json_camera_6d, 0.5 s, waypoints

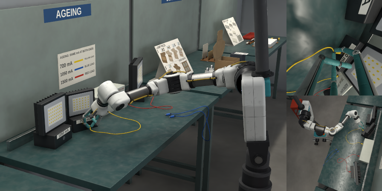R -268 158 2078, -37 62 70, -48 -77 43, 33, tips 0 53 154, 8 1 199, -8 2 199. Base. Camera 811, 1 -95 -30
{"arm": {"position": [-0.268, 0.158, 2.078], "rotation": [-0.799, 0.175, -0.575, -0.477, -0.768, 0.428], "gripper": 0.033, "thumb": [0.000, 0.053, 0.154], "index": [0.008, 0.001, 0.199], "middle": [-0.008, 0.002, 0.199]}, "base": [0.000, 0.000, 0.000]}

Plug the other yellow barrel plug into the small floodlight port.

{"arm": {"position": [-0.274, 0.151, 2.087], "rotation": [-0.799, 0.175, -0.575, -0.476, -0.768, 0.428], "gripper": 0.045, "thumb": [0.000, 0.052, 0.154], "index": [-0.017, -0.002, 0.189], "middle": [0.017, -0.001, 0.189]}, "base": [0.000, 0.000, 0.000]}
